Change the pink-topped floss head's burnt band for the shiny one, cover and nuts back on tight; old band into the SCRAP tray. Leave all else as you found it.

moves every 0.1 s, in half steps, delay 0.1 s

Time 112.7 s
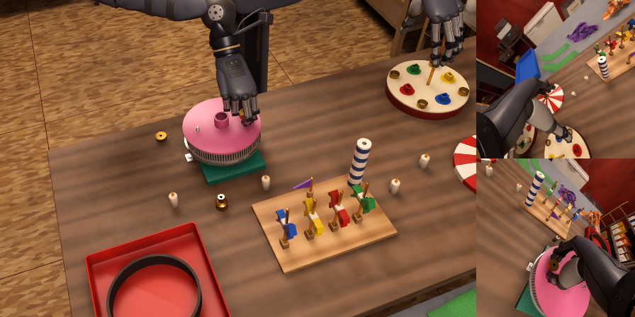C549 R500684444500600500535500406029t516525624i523569625m506569625r490541566l479539559e414625489 L591647452500600500464500593096t515512623i521394624m504394625r487393622l472396602e629633532

Rt500509500i500495500m500495500
Ri500495500m500495500
Rt500499500i500495500m500495500 L498500499
Rt500505498i500496499m500497499
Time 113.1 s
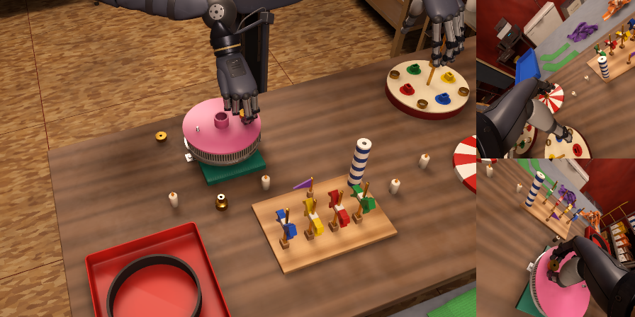C549 R501684444500600500535500406021t515529625i524565626m506565626r490541566l479539559e414625489 L591647452500600500464500593096t515512623i521394624m504394625r487393622l472396602e629633532

Rt501518494i499490497m500491496r500500497l500500498
Rt503531488i498486494m499487493l501500497
Rt504533486i498485494m499486493r500500497
R499498502500502500500t504532486i497484494m499485493r500500497l501501497
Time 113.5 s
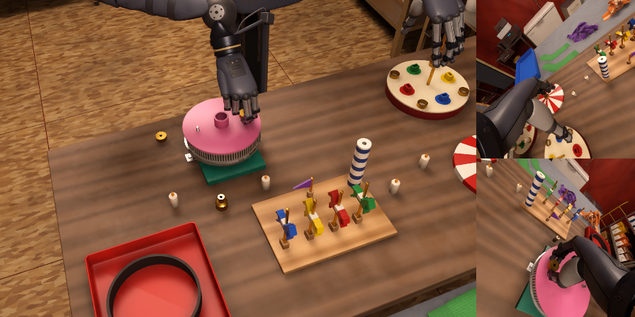C549 R501684444500600500535500406017t515531624i524563625m506563625r490541563l479539557e414625489 L591647452500600500464500593096t515512623i521394624m504394625r487393622l472396602e629633532

R500498500500512500500i497483494r500500497
R500498500500524500500t504531487r500500497l500500498
R498498499500538500500t505531487r500500497l500500498
R498498499500550500500e540476479
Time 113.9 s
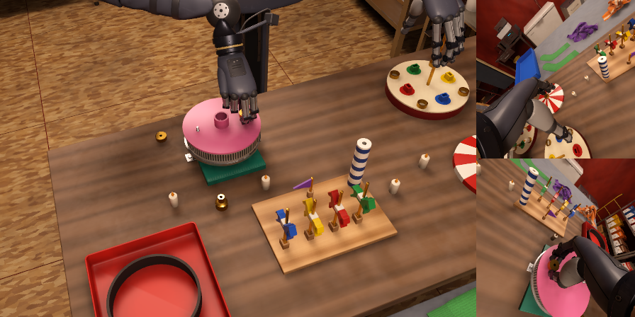C549 R501684444500600500524500403017t513531624i524563625m506563625r490541560l479540554e416624488 L591647452500600500464500593096t515512623i521394624m504394625r487393622l472396602e629633532

R498498499499558502500t508531486r500501497l500501498
R498498499499558502500
R496498498500558500500t512532487i497486495l500501498
R494498499500558500500
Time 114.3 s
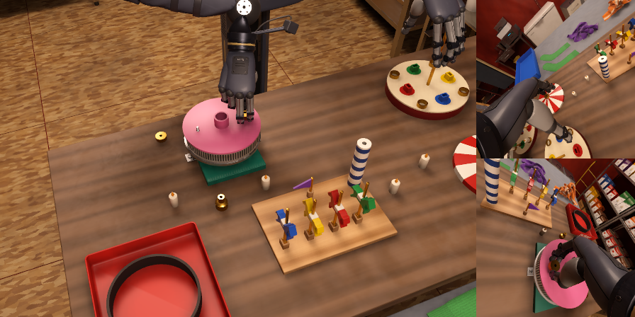C549 R501684444500600500484500401016t511532623i524560625m506565625r490541557l479541552e425620482 L592647452500600500464500593096t515512623i521394624m504394625r487393622l472396602e629633532

R491498500501548503500m499481492r499501499l500501499e545484483
R493500501501534503500
R493500501500520500500
Rt511531486r500501499
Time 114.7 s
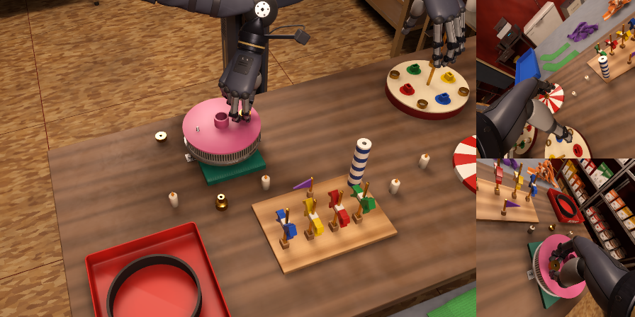C549 R501684444500600500456500410015t511532623i525560625m504565625r490542556l478542551e434617478 L592647452500600500464500593096t515512623i521394624m504394625r487393622l472396602e629633532

hold
hold
R497500501500500500500t512531487i496487495
hold
Rt513531486i496486494
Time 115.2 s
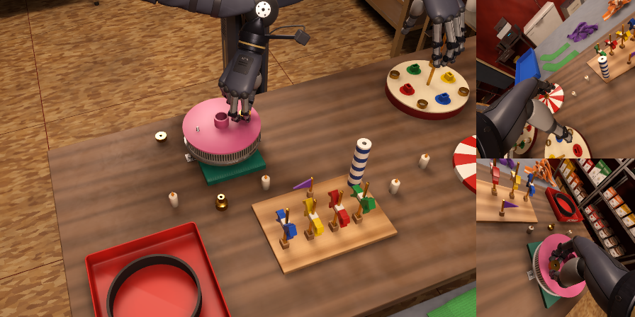C549 R501684444501600500455500411015t511532623i524560625m504564625r490543556l478542551e434617478 L591647452500600500464500593096t515512623i521394624m504394625r487393622l472396602e629633532

R497500501
R500500500500500500500
hold
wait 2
Rt512530487i497487495
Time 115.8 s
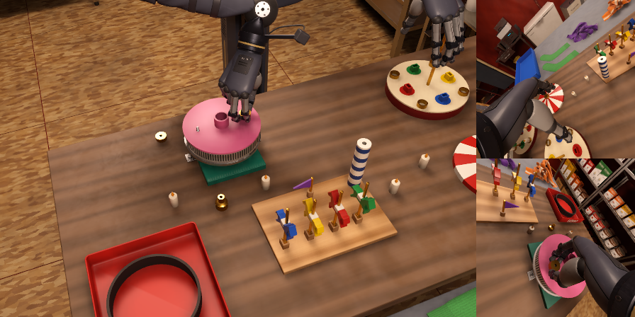C549 R502684444501600499456500410015t513532624i524560625m504564625r490543556l478542551e434617478 L591647452500600500464500593096t515512623i521394624m504394625r487393622l472396602e629633532

Rt506515496i498494498m501491497
Rt499500500i500501500m500500501
Rt500498500i500502500m500501500
R499500502t500498500i500503500m500503500
Rt501497500i500503500m500503499
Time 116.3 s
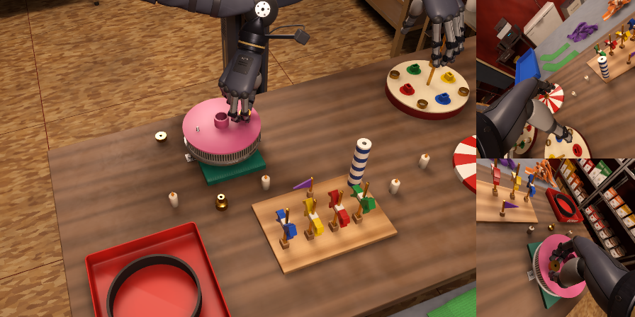C549 R501684444501600499455500411021t512529624i524563625m504567626r490543556l478542551e434617478 L591647452500600500464500593096t515512623i521394624m504394625r487393622l472396602e629633532

Rt502494500i500505500m500505499r500499502l500499502
Rt502495500i499506500m501504499r500499503l500499503
Rt502498500i499503500m502499500r500498507l501497504
R497494501t501496500i500506500m502503500r500500505l501499505
R494484499502502501500r500499503
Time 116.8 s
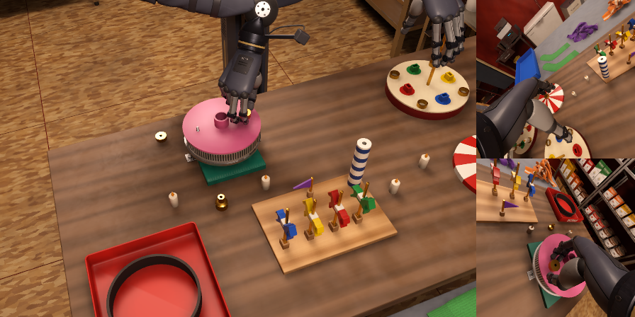C549 R501684444501600500455500411031t514524624i523569625m505571625r490541559l478540554e434617478 L591647452500600500464500593096t515512623i521394624m504394625r487393622l472396602e629633532

R489470500r500500502l500500503
R484460502502496501500r500500502
R468464503500484500500r500500502l500500502
R448476503500474500500r500500502
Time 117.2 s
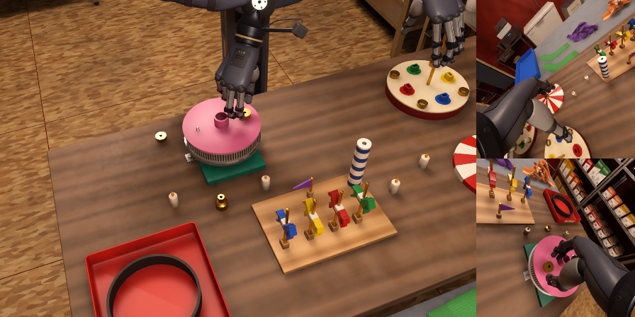C549 R499679444500600501456501410037t515521624i524574625m506574625r490541564l478539558e432616480 L591647452500600500464500593096t515512623i521394624m504394625r487393622l472396602e629633532

R430490504500468500500
R421498504500464500500e399540562
R420506503500462500500e402548572
R420510503500462500500
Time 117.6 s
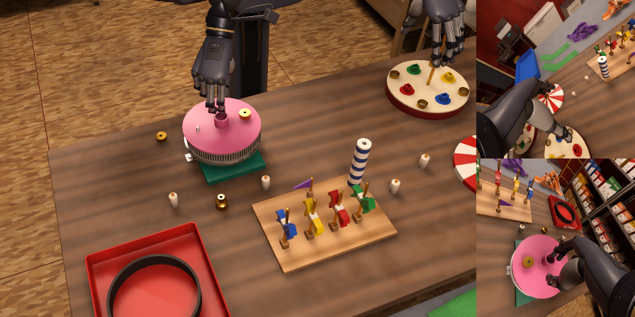C549 R486675445500600501477501403038t515521624i524574625m506574625r490541565l478540559e413622490 L591647452500600500464500593096t515512623i521394624m504394625r487393622l472396602e629633532

R420514503500462500500
R420520503500462500500r500499501
R421530504499462502500
R426540504499464502500
